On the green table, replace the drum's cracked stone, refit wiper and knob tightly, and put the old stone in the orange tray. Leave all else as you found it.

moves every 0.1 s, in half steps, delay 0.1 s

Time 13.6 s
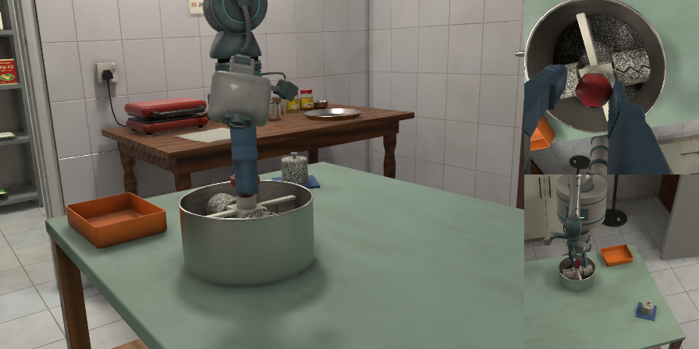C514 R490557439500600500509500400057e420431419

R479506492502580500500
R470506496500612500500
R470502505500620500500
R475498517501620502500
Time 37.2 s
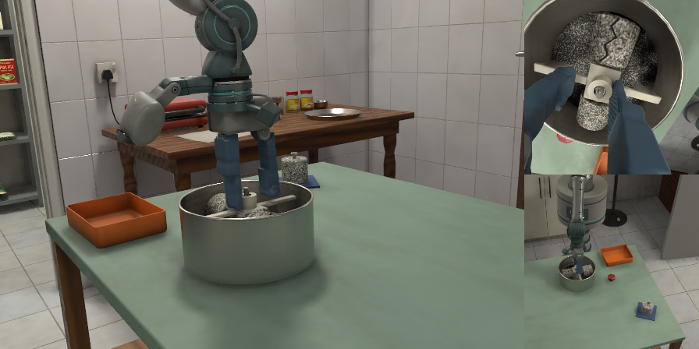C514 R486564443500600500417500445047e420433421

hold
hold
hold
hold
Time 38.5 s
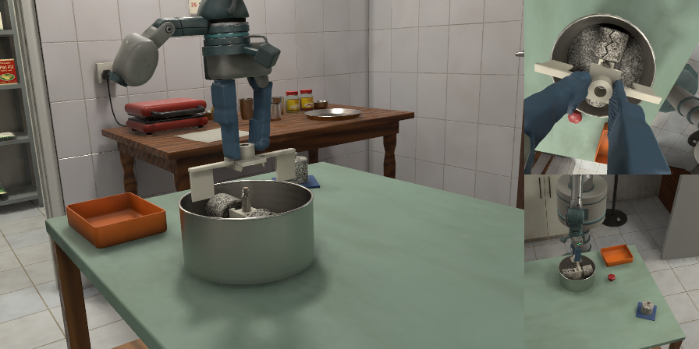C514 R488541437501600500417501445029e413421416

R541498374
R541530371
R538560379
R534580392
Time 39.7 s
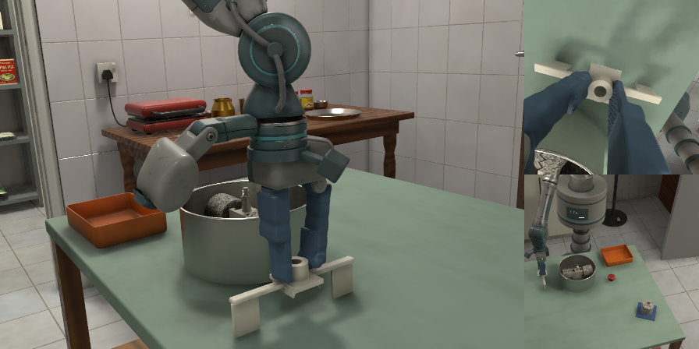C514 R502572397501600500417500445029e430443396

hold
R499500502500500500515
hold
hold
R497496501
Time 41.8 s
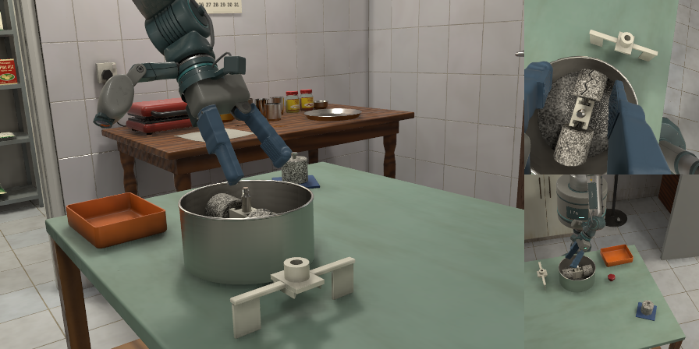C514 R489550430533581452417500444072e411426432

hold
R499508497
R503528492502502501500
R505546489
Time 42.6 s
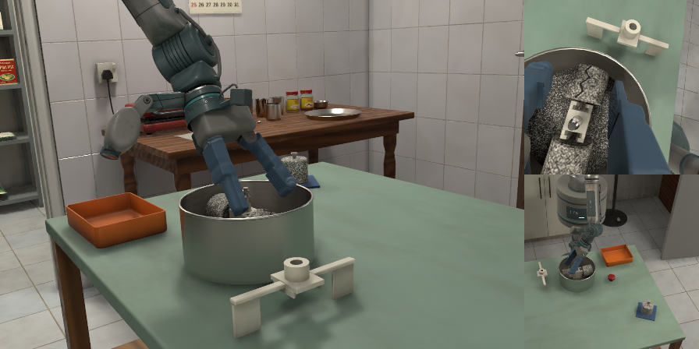C514 R490564428532582452417500445072e417436433

R503536495
R504530498
R504526498
R501518498
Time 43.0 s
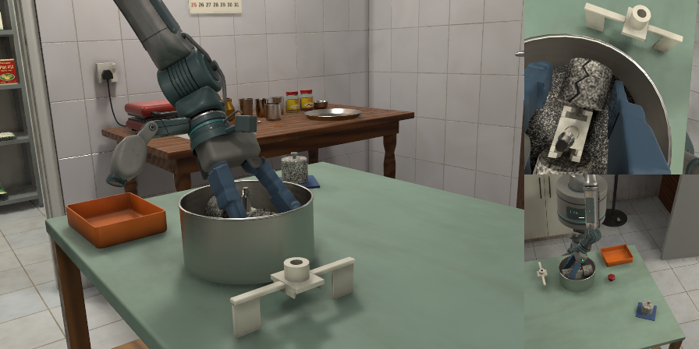C514 R491572427532582452417500445072e420442434

R499508497
R498498499500500500471
hold
hold
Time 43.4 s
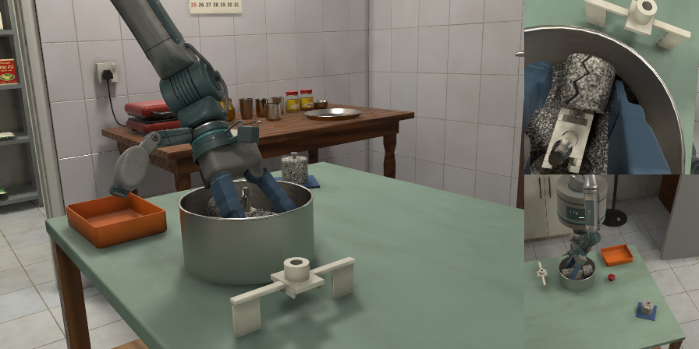C514 R492574427531582452417500445072e421443434

hold
hold
hold
R499486497
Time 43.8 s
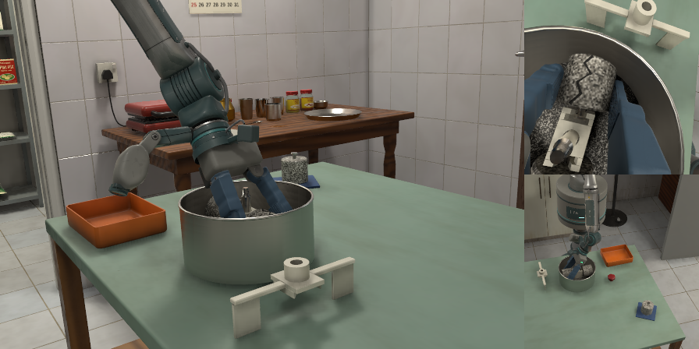C514 R492573427531582452417500445061e421443434

R499466497
R498442499
R498428499
R497420501501500498500
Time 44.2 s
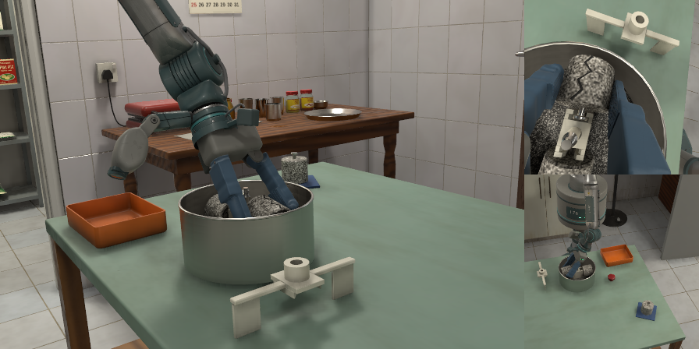C514 R492564427531582452417500445061e418436433

R496416502501498496500
R481418514500492493500
R455422535497480491500
R428436555492468490500
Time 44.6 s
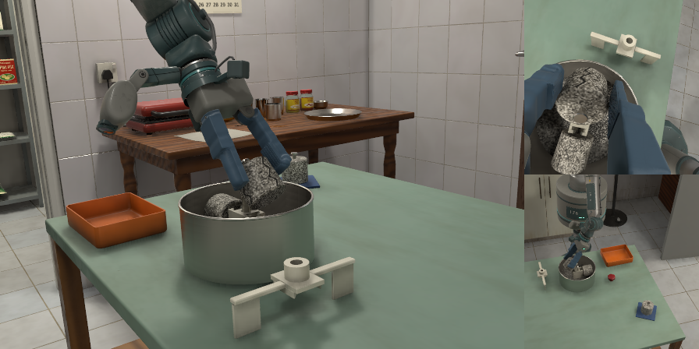C514 R488548431538580454421503439060e408422432

R408462571492462491500
R402490576494458495500
R402508577496456499500
R402518576496454501500
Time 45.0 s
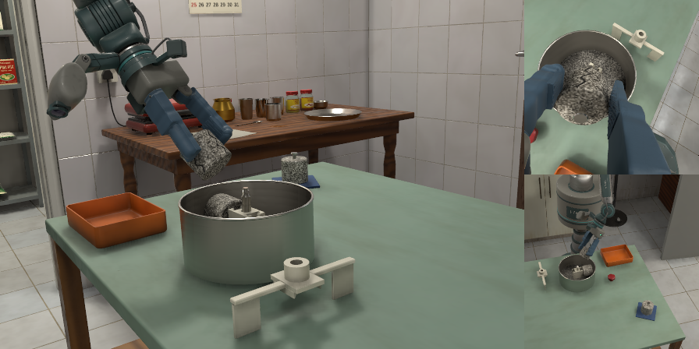C514 R468544447555576465444503417060e393413439

R402526576499454503500
R401534577501456506500
R400540576501456508500
R405546572501458510500
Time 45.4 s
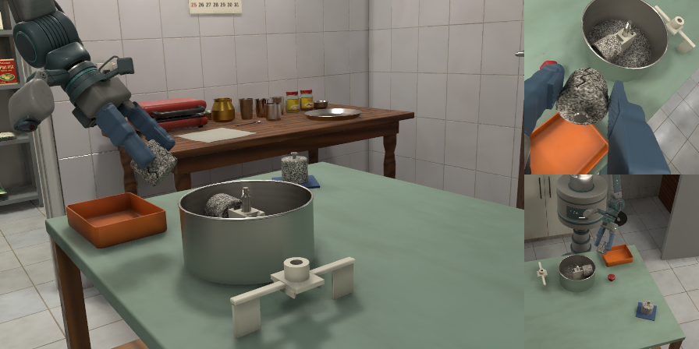C514 R447551464561577484475500403060e384413448

R412552565503464512500
R430552551502472510500
R454544534501480508500
R475530516500490506500
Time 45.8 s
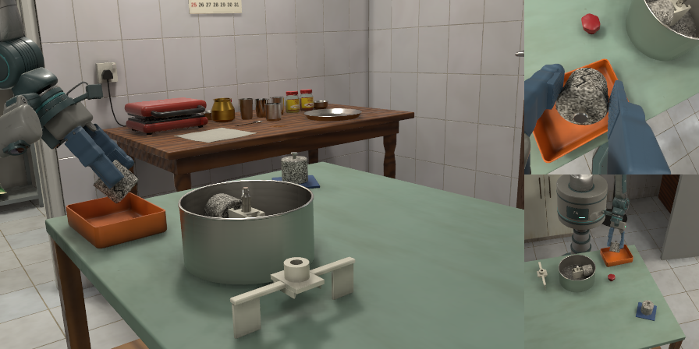C514 R432562475558581498496500400060e381417457

R490512504
hold
hold
hold
R500496498
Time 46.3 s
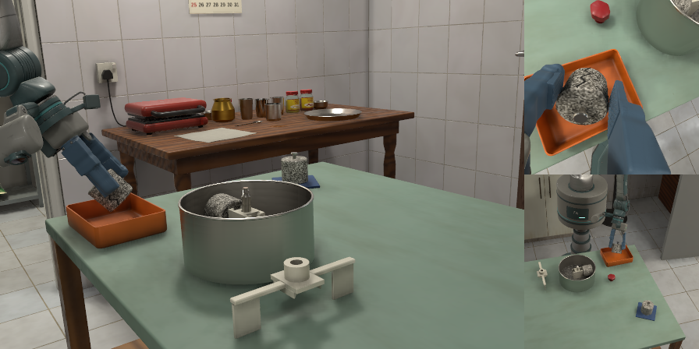C514 R431564476557582498498500400060e381419458

R500500498
R496520502502498500500
R494542504
R496554502
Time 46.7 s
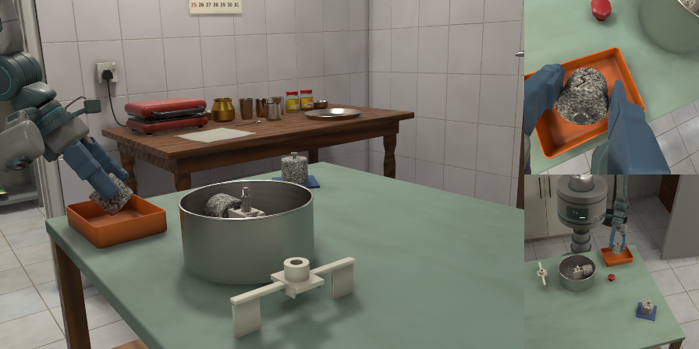C514 R431569476557582499498500400060e383423461

R498550500
R496540498
R502544496
R506542496
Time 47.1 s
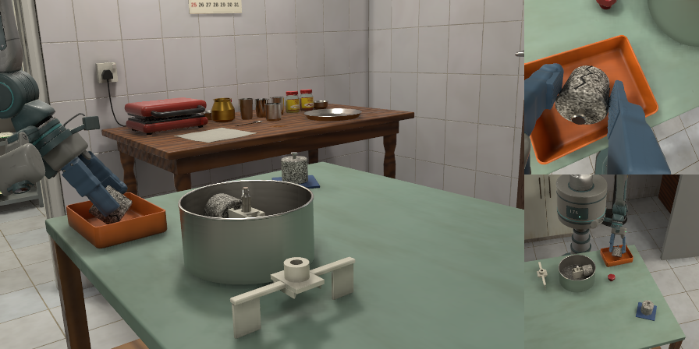C514 R430574477556582503499505400062e385428463

hold
hold
hold
R496496494500500500511
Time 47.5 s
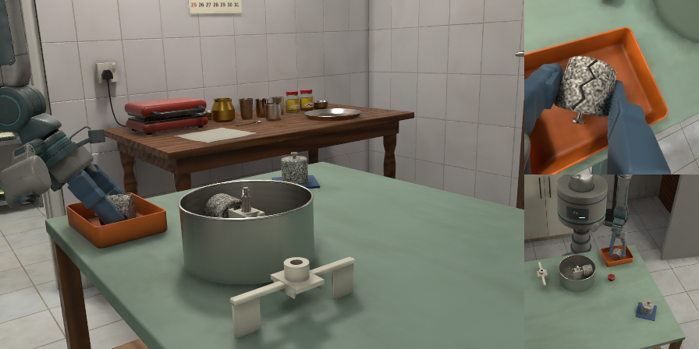C514 R431579477557582500498501400061e386432466

hold
hold
hold
R498494498
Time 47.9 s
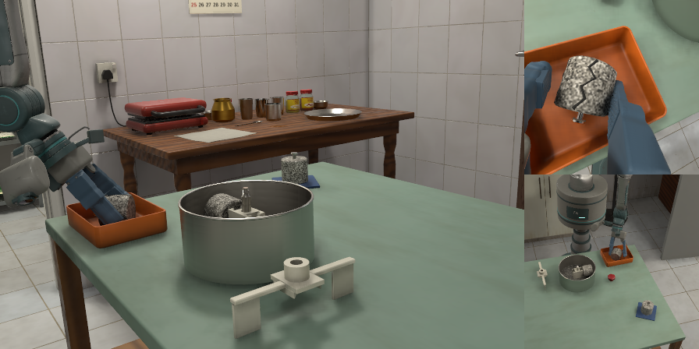C514 R431579477557582500498501400073e387432466

R492476494
R486452492
R480426494
R482416500502504500500
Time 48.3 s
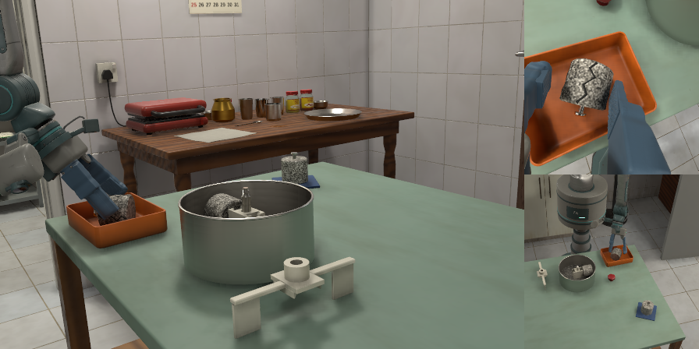C514 R429570476557582500499501400073e382424462

R504428516514518504500
R535450535528534507505
R561470553539548509500
R573480562545554512500
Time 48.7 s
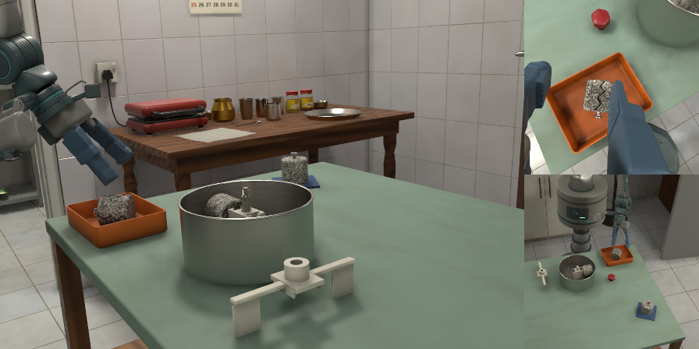C514 R435559483554584502476518405078e380415455

R575488564549554514500
R573490563550554517500
R572492564551554518500
R574492564553552519500
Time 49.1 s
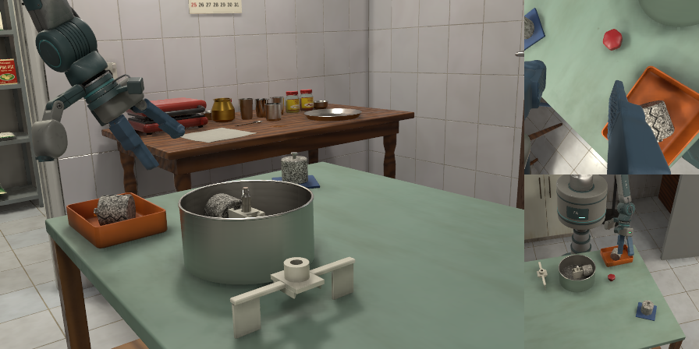C514 R450558497547588512438542434078e388419453

R574494564554548518500
R575494563554546519500
R575496564554546521500
R576496565554546522500
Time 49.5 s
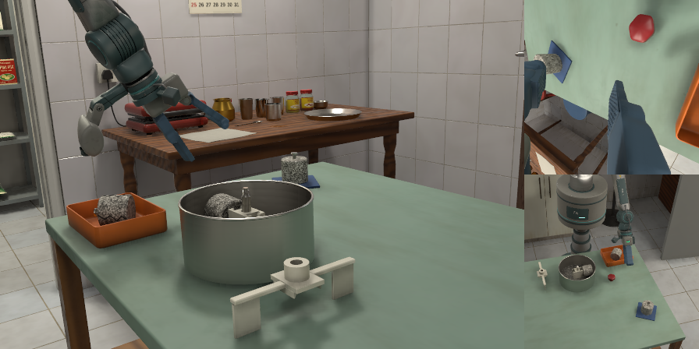C514 R467558511541586530415548480078e397426452

R574498564554542521500
R575498564552538521500
R579500567554536523500
R584502572557534523500
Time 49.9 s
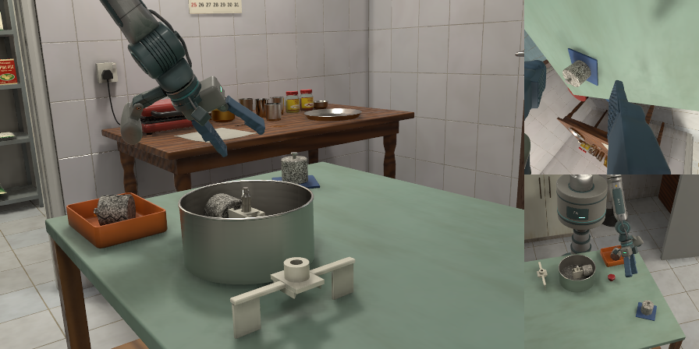C514 R483558525540578549408532524078e407438452

R586506574556530521500
R582510572552526517500
R565514559544520512500
R543516542533514507500
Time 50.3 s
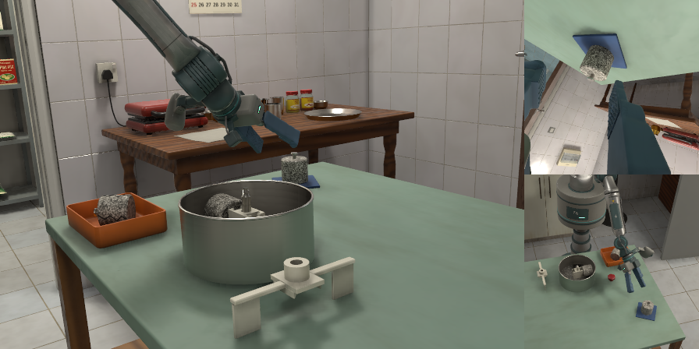C514 R500561540542562566413506549078e416457454

R522510521519506503500
hold
hold
hold
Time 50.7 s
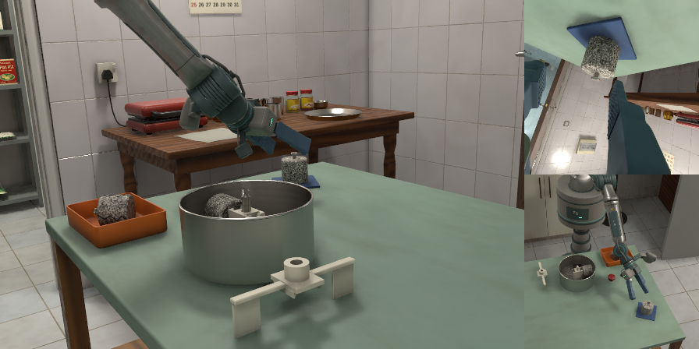C514 R503562543542558570414500552078e417463454

R496500498
hold
hold
R496498498
hold
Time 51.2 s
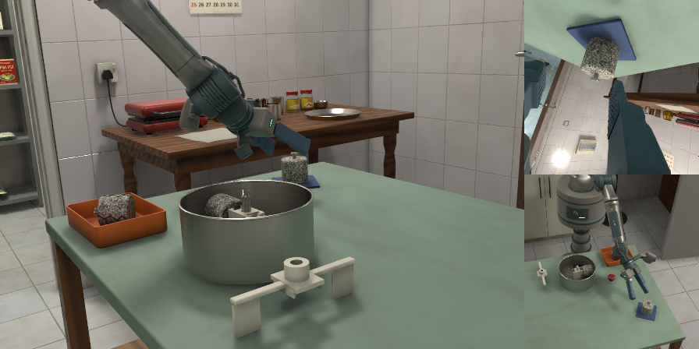C514 R503563543542558570414500552078e417463454

hold
hold
R500514512
R504534528
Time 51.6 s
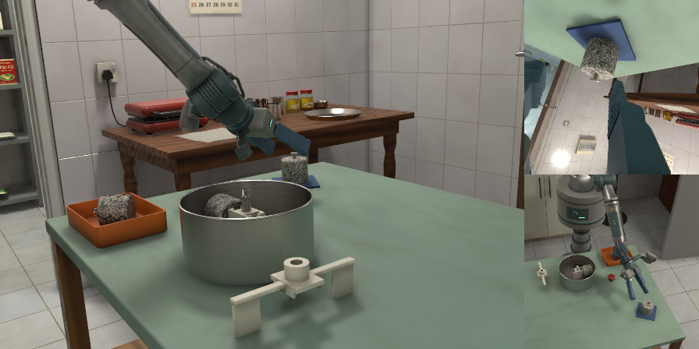C514 R503564544542557570414500552078e417465455

R509544536
R513540534
R514532529503502501500
R516528523
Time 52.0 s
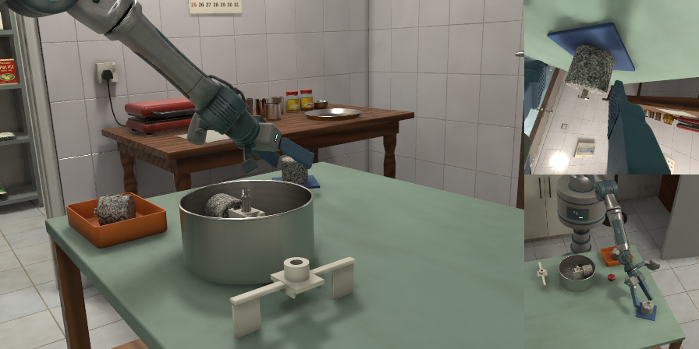C514 R506574552542558570415500552078e417481458

R516520518502500499500
R513516513
R508506505
R499500498
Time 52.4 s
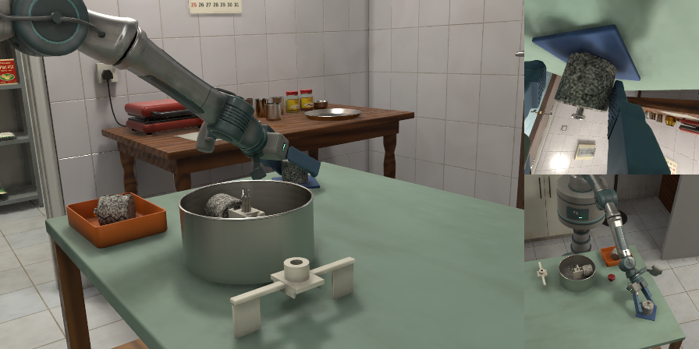C514 R509578556542558570414500552078e417493458

hold
R495496496500500500465
hold
hold
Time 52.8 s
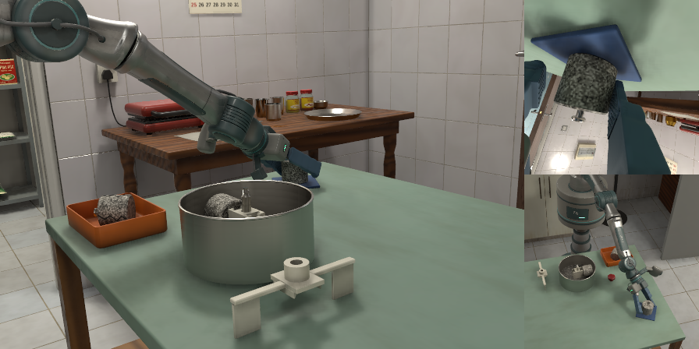C514 R510578556542558570414500552064e417494458

hold
hold
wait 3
R493494492
R493492492
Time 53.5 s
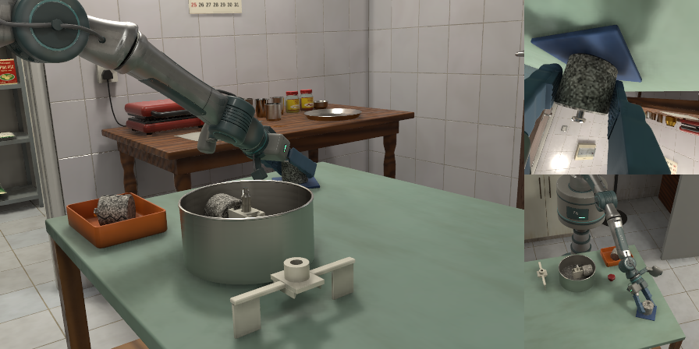C514 R510578556542557570414500552062e417494458

R493492493
hold
hold
R494472490498500497500
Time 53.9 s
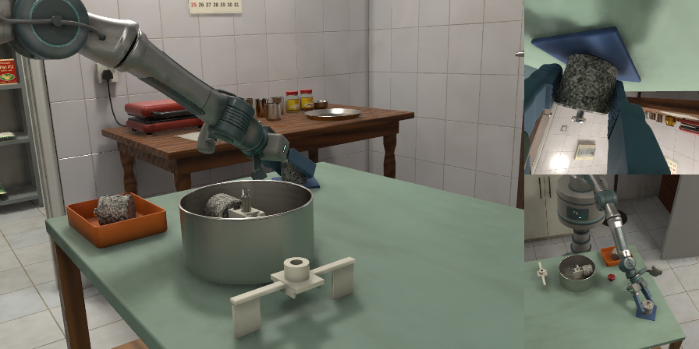C514 R509578556542558570414499552062e417493458

R493450481494500494500
R490436448481500491500
R484442411467498486500
R482444384458496483500
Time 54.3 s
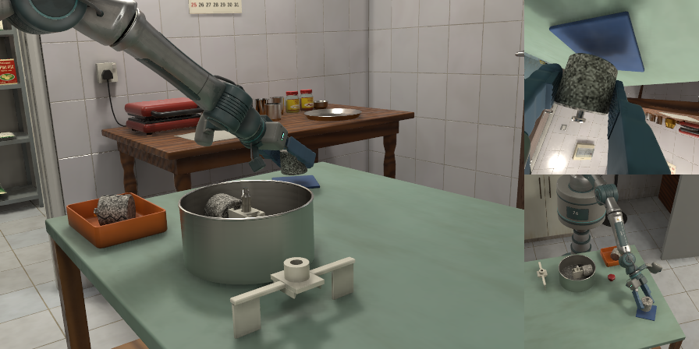C514 R509569549545561565415509551062e417472457

R478452373452494481500
R477458370450492478500
R474464368449490478500
R475468369447488478500
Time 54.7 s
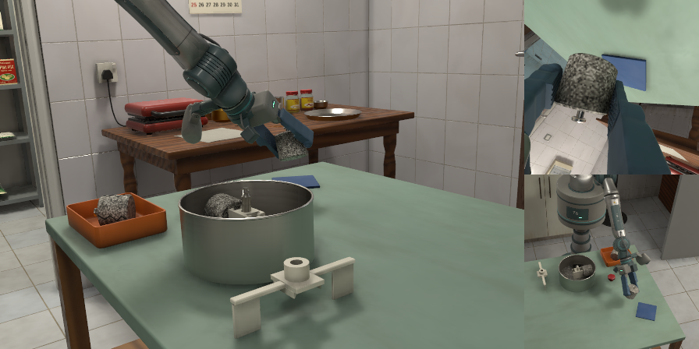C514 R507560524552573545416537539062e414448451

R475470369444486481500
R474474370443486483500
R476476372443486489500
R478474373440484492500
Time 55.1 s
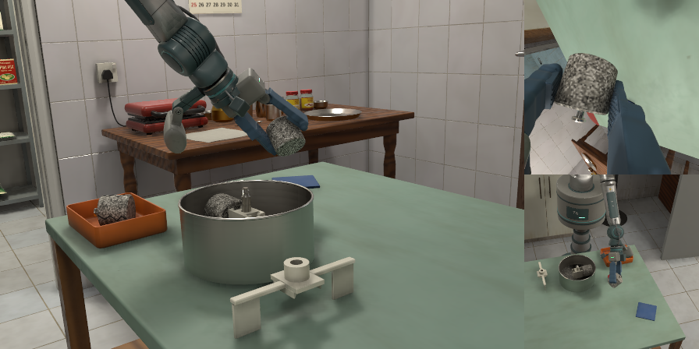C514 R503554498559578521419558511062e409434445

R480474374440484496500
R481476375442484501500
R482478376443486506500
R482478374445486511500
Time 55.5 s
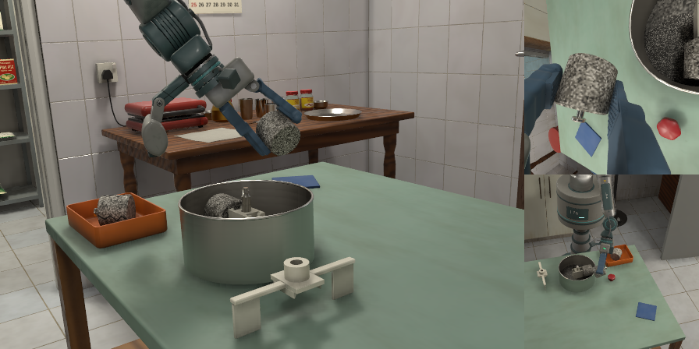C514 R499549472558581495420556476062e407426439

R481478374447488517500
R479484374450490523500
R481488374454492525500
R480498380461494529500
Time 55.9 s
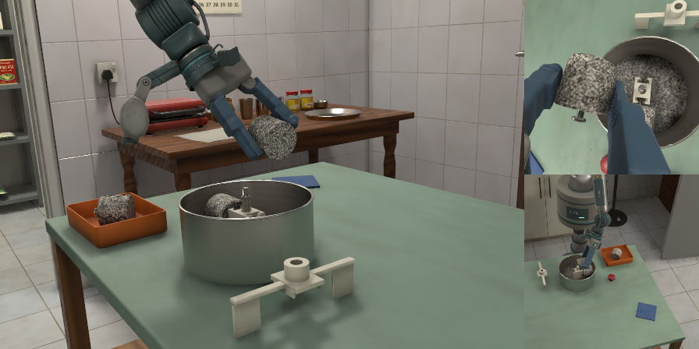C514 R495546446548582470418530452062e408423433

R482508391468496529500
R485518422476496524500
R491522456484496516500
R496514481
